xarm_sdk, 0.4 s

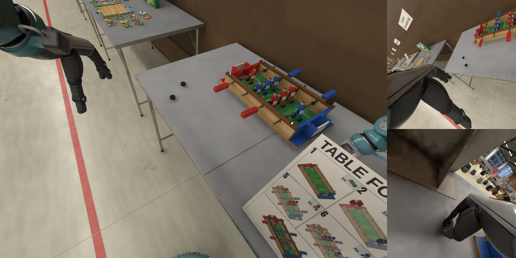R 450 -384 15, 0 0 -100, -13 99 0, 11, tips 15 27 124, 15 62 125, 6 43 73. L 448 244 319, -3 0 -100, -100 0 3, 96, tips 15 12 123, 21 -106 124, 4 -106 125. Base. Camera 161 6 555, 63 5 -77, 8 -100 0
right.set_servo_cartesian([450.1, -384.2, 14.8, 179.8, 0.2, -172.4])
right.set_gripper_position(99)
right.move_thumb(15.1, 26.7, 124.1)
right.move_index(15.3, 62.4, 125.0)
right.move_middle(6.4, 43.3, 73.4)
left.set_servo_cartesian([447.6, 244.4, 318.6, 178.5, 0.0, -90.0])
left.set_gripper_position(850)
left.move_thumb(15.2, 12.0, 123.1)
left.move_index(21.2, -105.7, 124.2)
left.move_middle(4.1, -106.2, 125.3)
base.move(0.0, 0.0, 0.0)

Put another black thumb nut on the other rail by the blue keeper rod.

right.set_servo_cartesian([453.4, -382.3, 25.8, 179.8, 0.2, -172.9])
right.set_gripper_position(0)
right.move_thumb(17.0, 44.4, 119.3)
right.move_index(18.3, 46.9, 120.3)
right.move_middle(6.5, 43.3, 68.3)
left.set_servo_cartesian([447.6, 244.5, 318.7, 178.5, 0.0, -90.0])
base.move(0.1, 0.0, 0.0)
